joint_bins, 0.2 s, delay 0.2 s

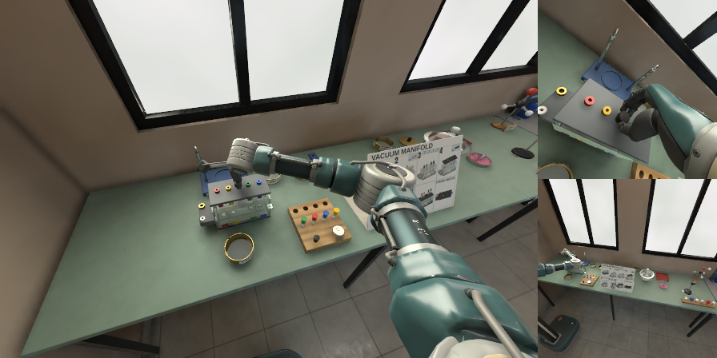R joints 71 28 -80 92 41 -72 64, 627 -15 187, 0 1 -100, 100 6 0, 17, tips 15 30 124, 25 63 126, 6 61 125, -10 43 56, -22 42 51. Torso joints 780. Base. Head -12 46. Camera 134 -20 703, 68 -14 -72, -21 -98 0

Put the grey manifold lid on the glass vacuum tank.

127 128 128 128 127 129 129 5 128 131 126 128 127 127 128 126 127 128 128 128 128 128 128 128 128 128 128 128 128
